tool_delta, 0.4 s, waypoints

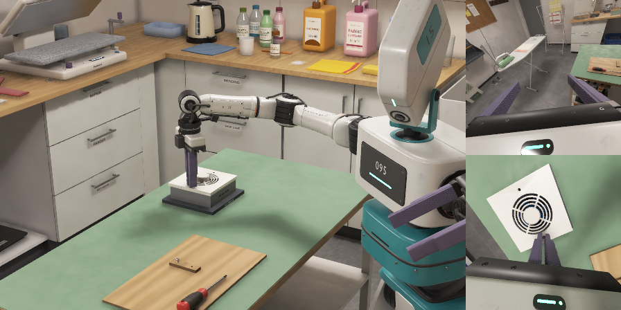R -136 912 2116, 0 100 0, 43 0 -91, 7. L 277 567 1089, -88 46 -5, -1 9 100, 128. Base. Camera 993, 0 36 93, 100 1 0

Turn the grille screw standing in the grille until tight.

R501499500500500505510 L500500500 B500500500
